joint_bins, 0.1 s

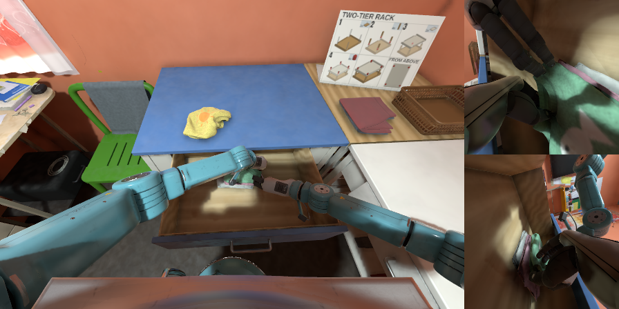R joints 31 46 -65 94 -33 7 35, 461 -119 678, 60 25 -76, 7 93 36, 32, tips 15 23 125, 21 70 126, 4 70 125. L joints 56 -3 -78 56 25 -39 -34, 562 -83 668, 60 20 -77, -3 97 23, 0, tips 15 -36 125, 22 -50 126, 5 -50 126. Torso joints 246. Base. Head 0 55. Camera 165 0 1289, 57 0 -82, 0 -100 0

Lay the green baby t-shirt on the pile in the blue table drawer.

141 135 114 135 132 123 137 87 128 128 128 128 128 128 128 128 128 128 128 128 128 128 128 128 0 128 128 128 128 128 128 128 128 128 128 128 128 128 128 128
